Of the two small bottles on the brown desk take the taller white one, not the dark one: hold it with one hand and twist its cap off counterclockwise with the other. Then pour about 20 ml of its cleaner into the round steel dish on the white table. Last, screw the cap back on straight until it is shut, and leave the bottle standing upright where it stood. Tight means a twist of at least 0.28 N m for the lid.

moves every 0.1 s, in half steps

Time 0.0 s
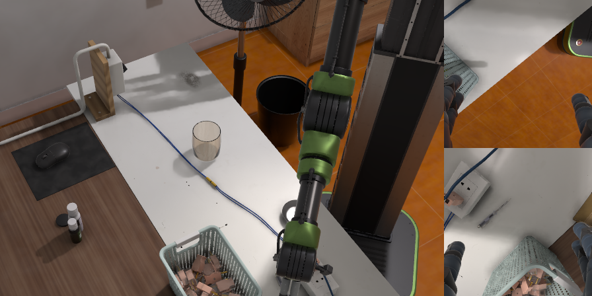C550 R551851435500600500476500403126t500425646i512574647m488574647e567765498 L658851409500600500524500597126t500575645i512426647m488426647e674765471

R501498504t500501500i500499500m500499500 L501498504t500499500i500501500m500501500
R497498503499500502500t500509500i500491500m500491500 L495498503499502502500t500491500i500509500m500509500
R487498499493500506500t500512500i500488500m500488500 L484500502496504507500t500488500i500512500m500512500
R470500495486502511500t500511500i500489500m500489500 L459500501488508519500t500489500i500511500m500511500
R448500489475504518500t500510499i500490499m500490499 L432502499481514531500t500489500i500511500m500511500
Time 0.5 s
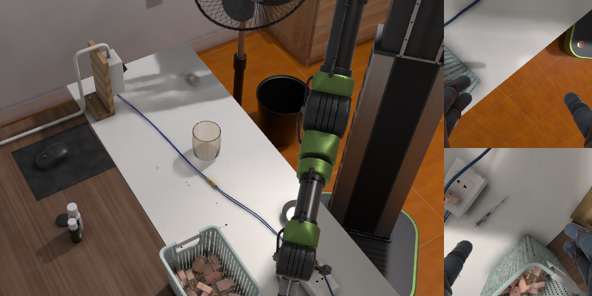C550 R550851435498600497475497403109t500436646i512562647m488562647e567766499 L656851408497600498526503597109t500564646i512437647m488437647e674766472

R427498488467504526500t500511500i500489500m500489500 L404498502473520543500t500489500i500511500m500511500
R409492488461504534500t500511500i500489500m500489500 L382490505467526553500t500489500i500511500m500511500
R398480493458504539500t500512500i500488500m500488500 L367476512462532558500t500489500i500511500m500511500
R393468500457502543500t500511500i500489500m500489500 L361460520458536559500t500489500i500511500m500511500
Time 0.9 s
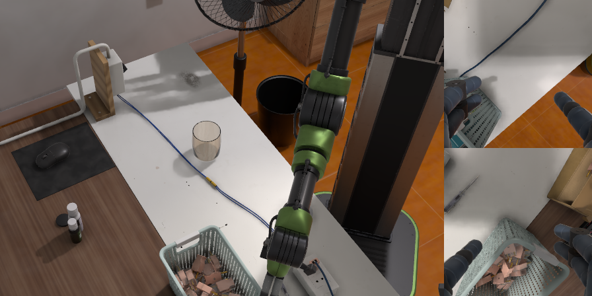C550 R536851432482596479475475406084t500449646i512550647m488550647e567774509 L639851408471594484534526590084t500551646i512450647m488450647e674774482

R396456510459500544500t500511500i500489500m500489500 L362444532458538557500t500489500i500511500m500511500
R398448522461498544500t500511500i500488500m500488500 L366432543457540553500t500489500i500511500m500511500
R404440530465496545500t500501500i500499500m500499500 L373420556458542549500t500493500i500506500m500506500
R411434539472494546500t500509499i500493499m500493499 L382412566457544543500t500492499i500507499m500507499
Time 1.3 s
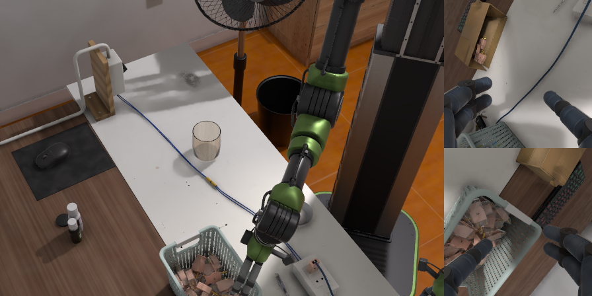C550 R519843433462583459485450415060t500461646i512538647m488538647e568782522 L616841413441577474540556573060t500539646i512462647m488462647e674782495

R419430548478492546500t500504500i500496500m500496500 L390408575458544539500t500497500i500504500m500504500
R424430553484490545500t500505500i500495500m500495500 L396406584458544532500t500492498i500507499m500507499
R428432560490488545500t500508499i500494500m500494500 L402406592461546527500t500481495i500515497m500515497
R431436565498486544500t500518495i500486497m500486497 L408406599462548521500t500494499i500504499m500504499
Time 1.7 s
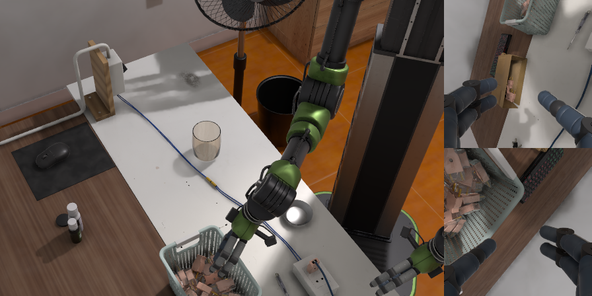C550 R506832440446567448502440420051t500466645i512533647m488533647e571787535 L598826425423558475543577547042t500529644i512470646m488470646e675786507

R433442573506486544500t500499500i500499500m500499500 L411408605460550515500t500505502i500497501m500497501
R434448577515484546500t500494501i500503500m500503500 L414410608459550508500t500511503
R431458582525484546500 L413416611455552502500
R426468587535484545500t500496501 L409420613452552495500
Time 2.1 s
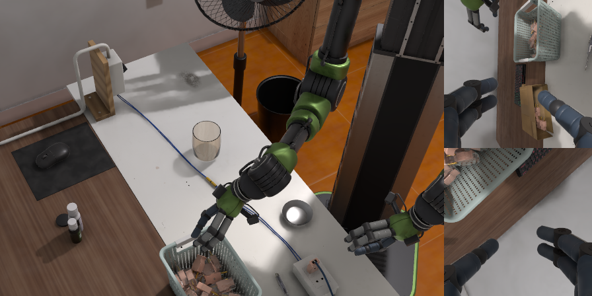C550 R496824450438556446521445419046t500468645i512531646m488531646e574790544 L585813439415550484546586520047t500533646i512468647m488468647e674788514

R419480593545484545500 L404424609450554487500
R413490594551486544500 L399428604446554482500
R406500592555488541500 L393430595444552478500
R400504589554490539500 L387432588441550477500
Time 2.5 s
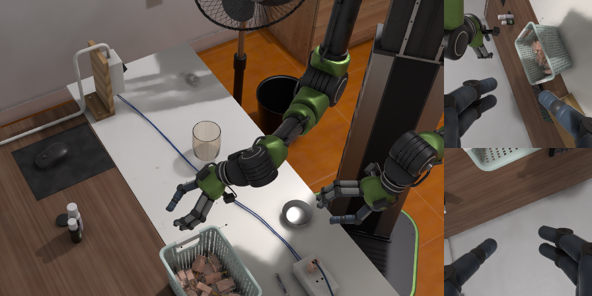C550 R482821464429552453539473412050t500466646i512532646m488532646e575791549 L570802456416553495553583482050t500534646i512467647m488467647e667787516

R397506586552492537500 L382428583441550477500
R396504582545492537500 L377426580442550479500
R396500575539492534500 L377422582444550480500
R399496571530490532500 L378420584445550484500
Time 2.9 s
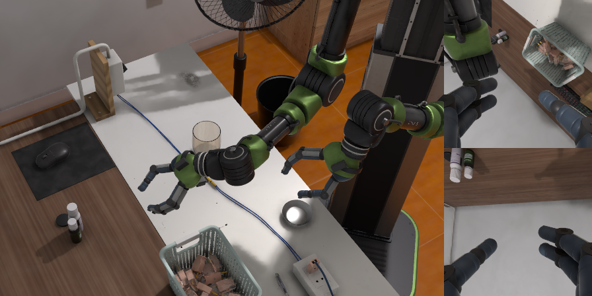C550 R463822479420548463546509412050t500466646i512533646m488533646e572790549 L548790470423564499551560439050t500534646i512467647m488467647e651781516

R404492565521488530500 L382418585445552486500
R411488560513486530500 L385416588446556490500
R419484558504484528500 L390416591447558492500
R426482554498482525500 L393414595447558494500
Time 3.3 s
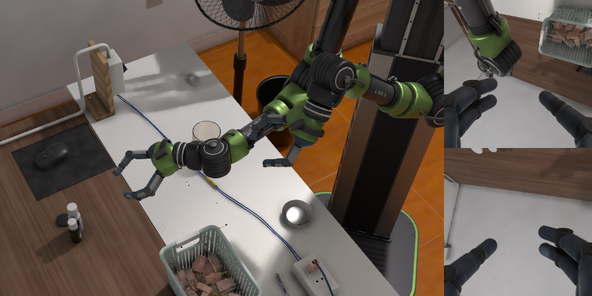C550 R449821487416540462549524416050t500466646i512533646m488533646e569790550 L531779482428570501535538415050t500534646i512467647m488467647e636773519

R435480554492480520500 L399414597447560494500
R445480554488478517500 L406414598448560496500
R456480551485478514500 L415418594450558497500
R468482548484478510500 L426424587454554498500
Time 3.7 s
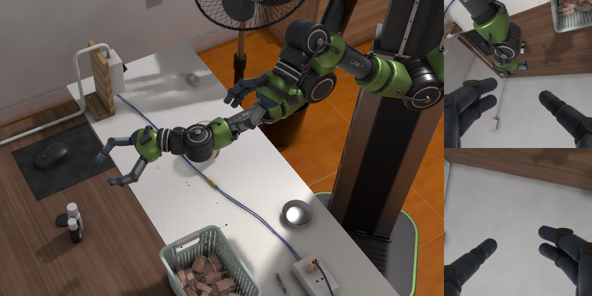C550 R437817496418527450556526422050t500466646i512533646m488533646e567790552 L513764498432574504501507400050t500534646i512467647m488467647e625765525

R480484539485482508500 L443438571463544500500
R489488531489486505500 L461454552473532500500
L479472532484520502500
R500494510496496501500
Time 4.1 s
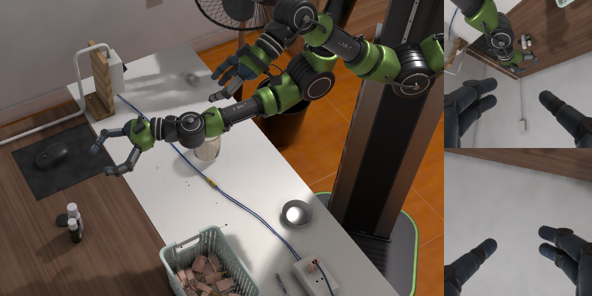C550 R434816501422521441562523425050t500466646i512533646m488533646e567790555 L504756508434575505481490402050t500534646i512467647m488467647e619759529

L499492506
hold
hold
hold
hold
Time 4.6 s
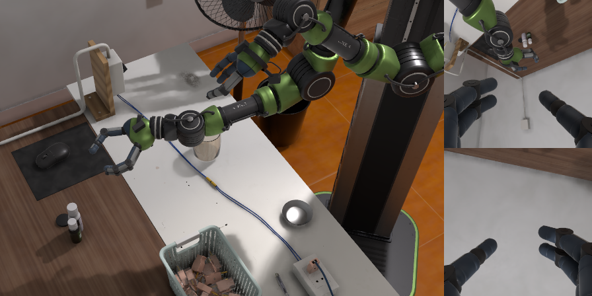C550 R434815502422521441563522425050t500466646i512533646m488533646e567790555 L504755508434575505479489403050t500534646i512467647m488467647e619759529

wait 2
R504494501 L507498503
hold
R505494503
hold
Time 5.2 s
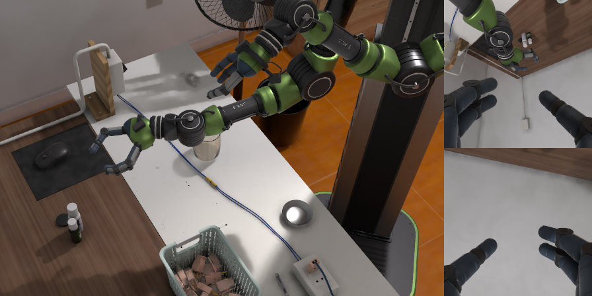C550 R434815502422521441563522425050t500466646i512533646m488533646e567790555 L504755508434575505479489403050t500534646i512467647m488467647e619759529

hold
R502496501
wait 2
R500496502500498500500
R490492502500494500500
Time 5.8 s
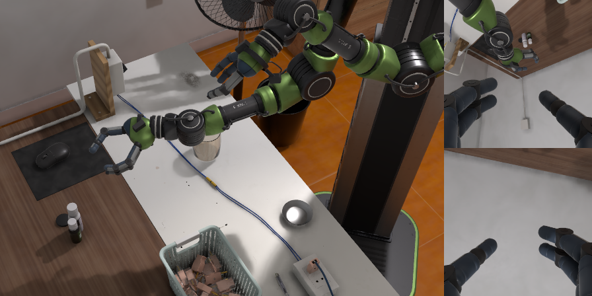C550 R434815502422521440563522426050t500466646i512533646m488533646e567790555 L504755509434575505479489403050t500534646i512467647m488467647e619759529

R477490507500486500500
R464486512500480500500
R454486521501472498500
R448484531503468493500
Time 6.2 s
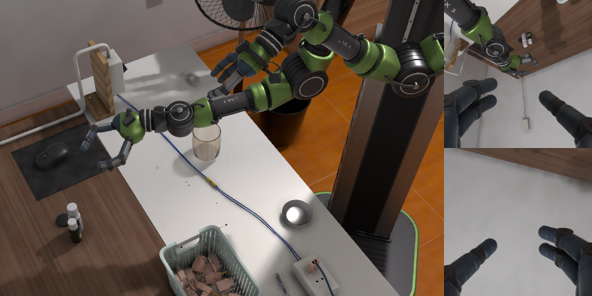C550 R428813503430521432571522433050t500466646i512533646m488533646e563789555 L504755509434575505479489403050t500534646i512467647m488467647e619759529

R449488545504464489500
R452492560504462483500
R462496577503462479500
R473502588504464474500
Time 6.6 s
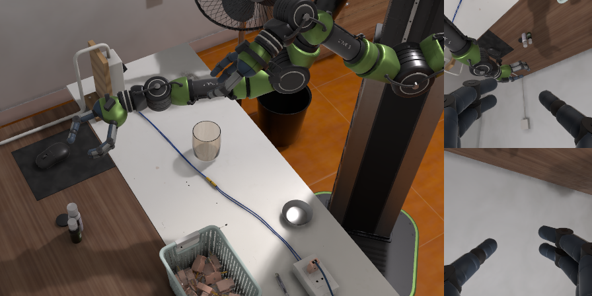C550 R421812512447528420585517450050t500466646i512533646m488533646e552786557 L504755509434575506479489403050t500534646i512467647m488467647e619759529

R485504596506468472500
R495504594506472472500
R503504585504478472500
R506502568503484479500
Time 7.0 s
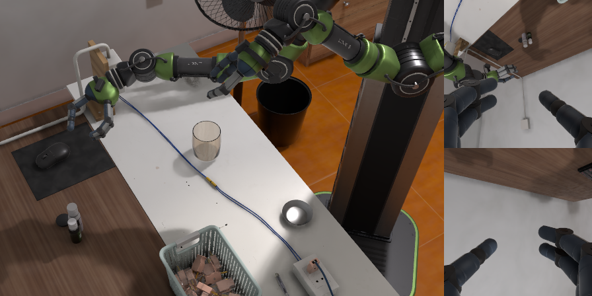C550 R419814526464537414593504463050t500466646i512533646m488533646e543783563 L504755509434575505479489403050t500534646i512467647m488467647e619759529

R507500548503490485500
hold
hold
hold
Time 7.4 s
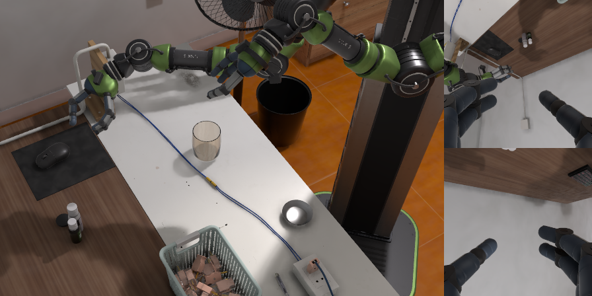C550 R420814530469539413594500466050t500466646i512533646m488533646e540781565 L504755509434575505479489403050t500534646i512467647m488467647e619759529

hold
hold
R502500501 L503500503
R502508501e494506501 L503508503e498506500
R502518501e494518501 L504518501e498518500
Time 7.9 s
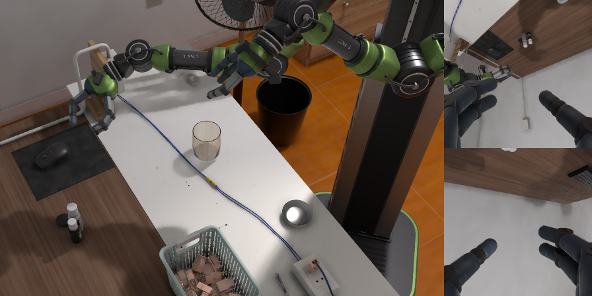C550 R420815530469539413594500466050t500466646i512533646m488533646e540781565 L504756509434575505479489403050t500534646i512467647m488467647e619760529

R504532501e494532501 L504532501e496532501
R504542501e494544501 L504544501e498542500
R504554501e494548501 L502556501e499552502
R502562501e492550502 L502564501e500556502
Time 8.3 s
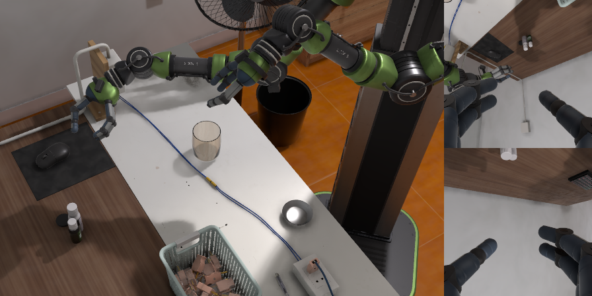C550 R420822530469539413594500466050t500466646i512533646m488533646e540788565 L504763509434575505479489403050t500534646i512467647m488467647e620766529

R502560501e492552502 L502562501e500556502
R502556501e494552501 L505556503e498554500
R502554501e494552501 L505554503e498554500
R504554501e494552501 L505554503e498554500
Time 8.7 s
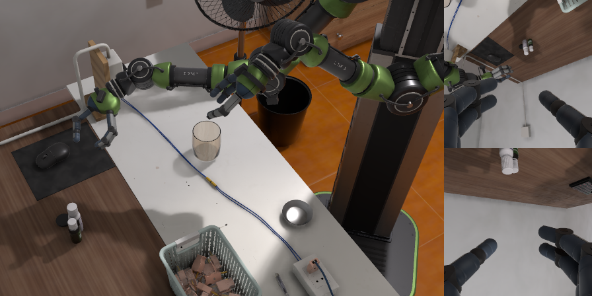C550 R420832530469539413594500466050t500466646i512533646m488533646e540796565 L504773509434575505479489403050t500534646i512467647m488467647e620775529

R504552501e494552501 L502552501e496552501
R502550501e496552501 L502550501e496550501
R502552501e494552501 L502552501e496552501
R502552501e494554501 L502552501e496552501
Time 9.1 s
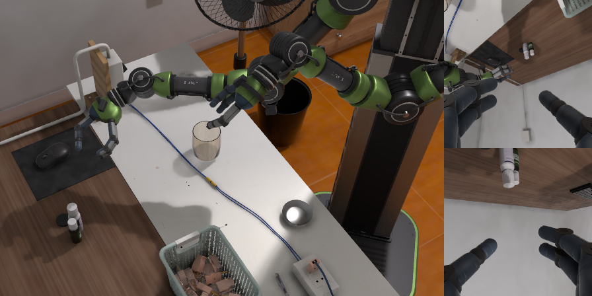C550 R420841530469539413594500466050t500466646i512533646m488533646e540805565 L504781509434575505479489403050t500534646i512467647m488467647e620784529

R502554501e494554501 L504556501e498554500
R504552501e496554501 L504554501e498554500
R504550501e496554501 L504552501e498552500
R504552501e496552501 L502552501e496552501
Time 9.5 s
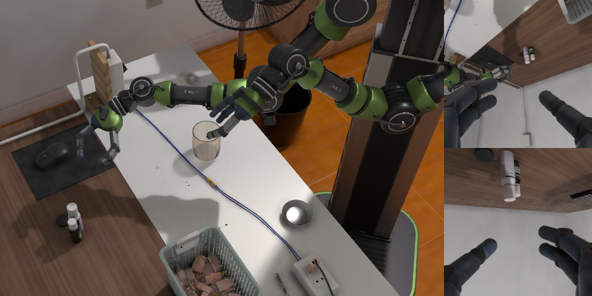C550 R420849530469539413594500466050t500466646i512533646m488533646e540814565 L504790509434575505479489403050t500534646i512467647m488467647e620793529

R502550501e494552501 L502550501e496552501
R502552501e494552501 L502552501e496552501
R502550501e494552501 L502552501e496552501
R502550501e494552501 L502552501e498552500
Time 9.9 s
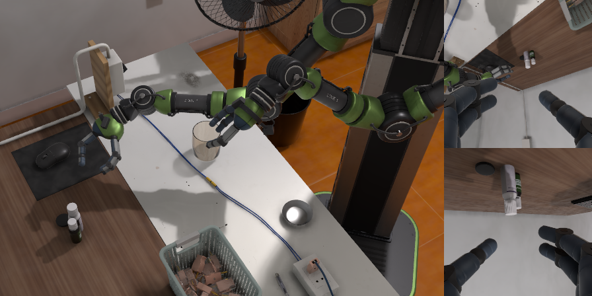C550 R420858530469539413594500466050t500466646i512533646m488533646e540822565 L504799509434575505479489403050t500534646i512467647m488467647e620801529

R502550501e494552501 L502552501e498552500
R502550501e494552501 L504552501e498552500
R502550501e496552501 L505552503e498552500
R502552501e496552501 L505552503e498552500
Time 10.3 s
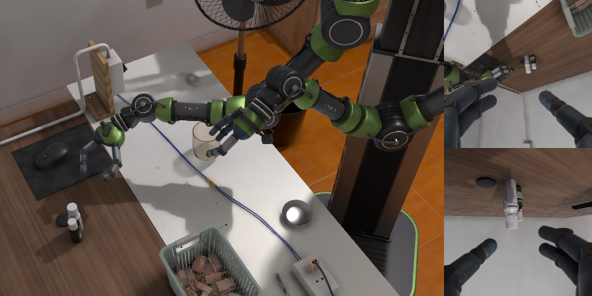C550 R420865530469539413594500466050t500466646i512533646m488533646e540831565 L504806509434575505479489403050t500534646i512467647m488467647e620810529

R502548501e496552501 L502550501e496552501
R502542501e496554501 L502542501e494548501
R502530501e498544500 L502530501e492538500
L502516501
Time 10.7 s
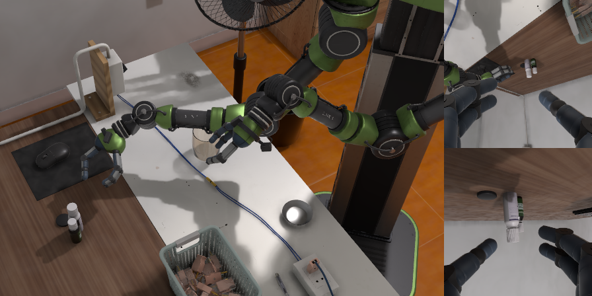C550 R420873530469539413594500466050t500466646i512533646m488533646e540839565 L504814509434575505479489403050t500534646i512467647m488467647e619818529

hold
hold
hold
R498504492
R490508484
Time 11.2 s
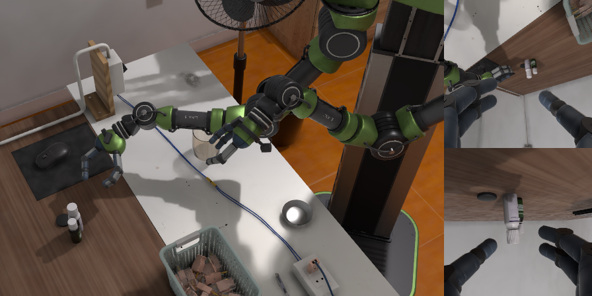C550 R420874530469539413594500466050t500466646i512533646m488533646e540841565 L504814509434575505479489403050t500534646i512467647m488467647e619819529

R478516466
R469522454500502500500
R466528444
R468530440500504500500
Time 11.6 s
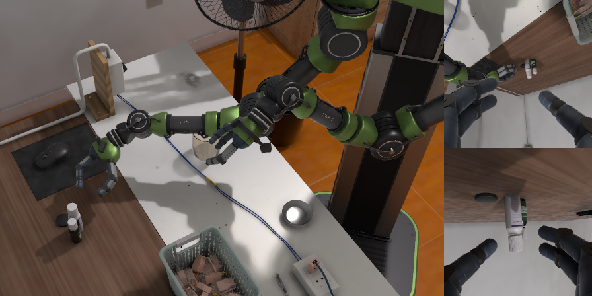C550 R416877523469539413594500466050t500466646i512533646m488533646e535838563 L504815509434575505479489403050t500534646i512467647m488467647e619819529

R470528441
R474526442
R479522445
R480520449
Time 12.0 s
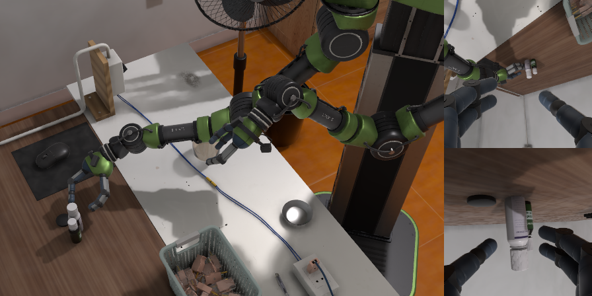C550 R411882514468539414594500465050t500466646i512533646m488533646e528834559 L504815509434575505479489403050t500534646i512467647m488467647e619819529

R483518455
R487516460
R491512469
R495506479
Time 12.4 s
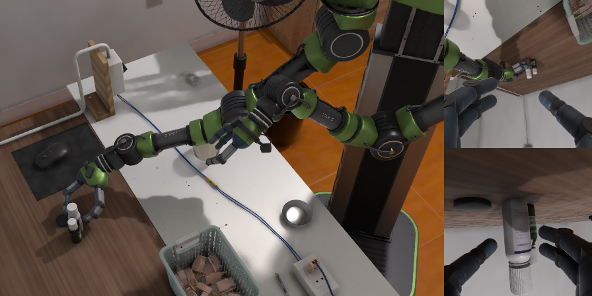C550 R408885507468539414594500465050t500466646i512533646m488533646e522829556 L504815509434575505479489403050t500534646i512467647m488467647e619819529

R499502488
hold
hold
hold
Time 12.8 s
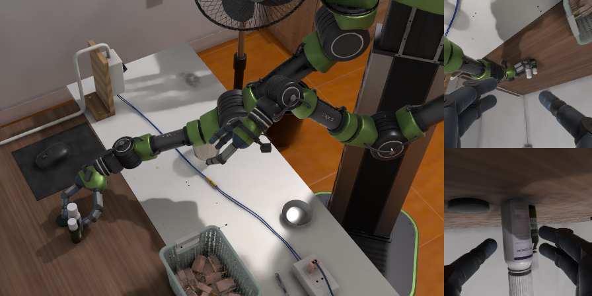C550 R407886505467539414594500465050t500466646i512533646m488533646e520827555 L504815509434575505479489403050t500534646i512467647m488467647e619819529

hold
hold
hold
hold
R506494501
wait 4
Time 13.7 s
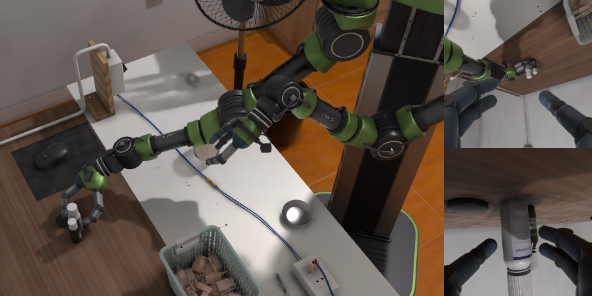C550 R407886505467539414594500465050t500466646i512533646m488533646e521828555 L504815509434575505479489403050t500534646i512467647m488467647e619819529

R503494505t500505500i500496501m500496501
R502494508
Rt500505500i500495500m500495500
R501494504t500505500i500495500m500495500
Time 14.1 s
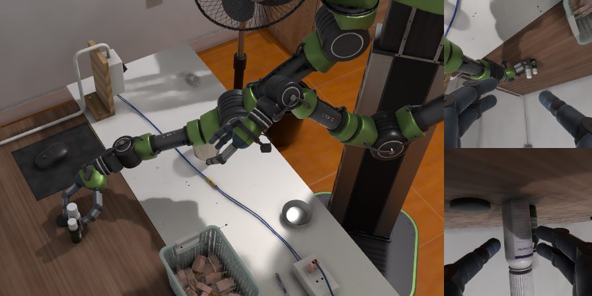C550 R407886506467539414594500465041t500471646i512529647m488529647e521827555 L504815509434575505479489403050t500534646i512467647m488467647e619819529

Rt500505500i500494500m500494500
Rt500505500i500495500m500495500
R504494501t500505500i500495500m500495500
Rt500505500i500495500m500494500
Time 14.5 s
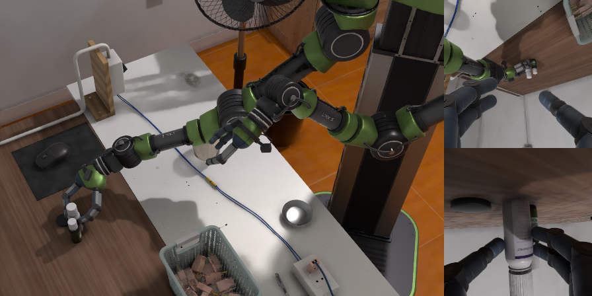C550 R407886506467539414594500465031t500476646i512523647m488524647e520827555 L504815509434575505479489403050t500534646i512467647m488467647e619819529

Rt500501500i500495500m500499500
Rt500507498i500495499m500495499
Rt500518493i500488495m500487495
Rt500528487i500480492m500478492
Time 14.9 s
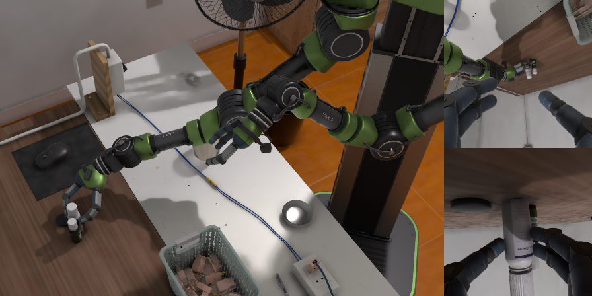C550 R407886506467539414594500465028t500478645i512521647m488523647e520827555 L504815509434575505479489403050t500534646i512467647m488467647e619819529

R505490503t500529486i500478491m500476491
R503486505i500477491
R504478507m500476490
R502472510
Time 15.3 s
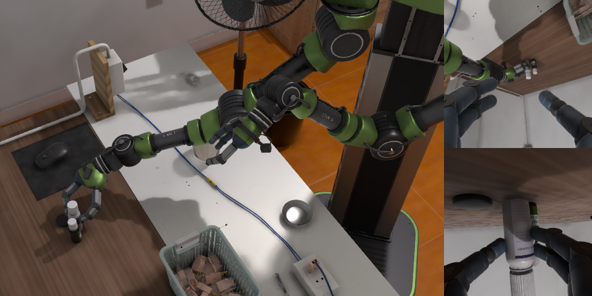C550 R407884506467539414594500465026t500479644i512521646m488522647e521828556 L504815509434575505479489403050t500534646i512467647m488467647e619819529

R503468512
R503466512
R504472507
hold
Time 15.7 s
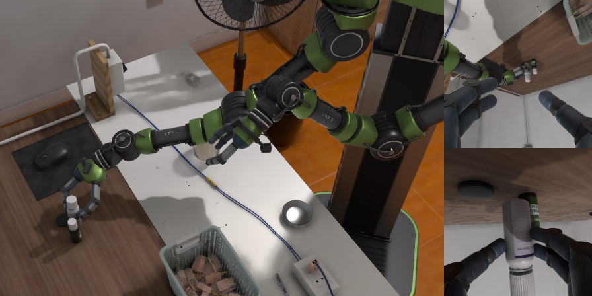C550 R407881508467539414594500465026t500479644i512521646m488522646e523830556 L504815509434575505479489403050t500534646i512467647m488467647e619819529

hold
hold
hold
hold
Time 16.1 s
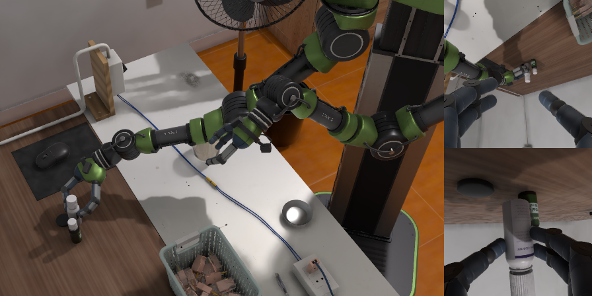C550 R407880508467539414594500465026t500479644i512521646m488522646e524830557 L504815509434575505479489403050t500534646i512467647m488467647e619819529

R503488503e494490501 L504492501e498492500
R503476503e494478501 L504480501e498480500
R502458501e494460501 L504464501e498462500
R504442501e496448501 L502448501e496448501
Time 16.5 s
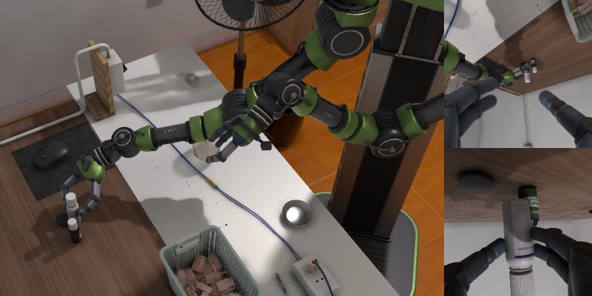C550 R407877508467539414594500465026t500479644i512521646m488522646e524828557 L504811509434575505479489403050t500534646i512467647m488467647e619817529

R504428501e500444500 L503432503e494438501
R506428501e500444500 L503430503e494436501
R504428501e500442500 L505430503e494436501
R504434501e498440500 L504436501e496438501
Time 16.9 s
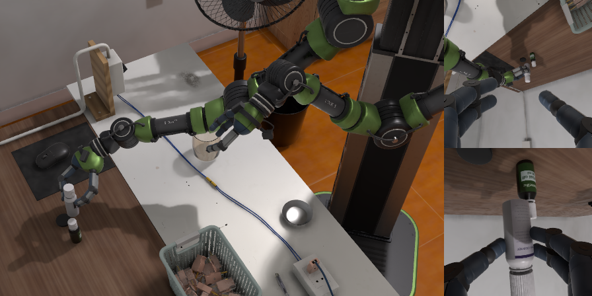C550 R407866508467539414594500465026t500479644i512521646m488522646e524820557 L504801509434575505479489403050t500534646i512467647m488467647e619807529

R504436501e496438501 L502438501e496438501
R504438501e496438501 L502440501e498438500
R504438501e494438499 L502442501e498440500
R504436501e496438501 L504440501e498440500
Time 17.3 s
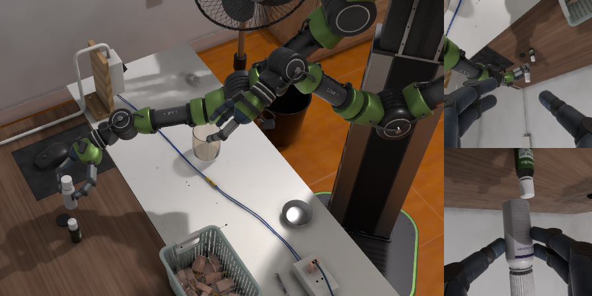C550 R407857508467539414594500465026t500479644i512521646m488522646e524811557 L504791509434575505479489403050t500534646i512467647m488467647e619798529

R504436501e494438501 L504440501e498440500
R504438501e494438499 L504440501e498440500
R505438503e494438499 L502442501e498440500
R505440503e492436500 L502444501e498440500
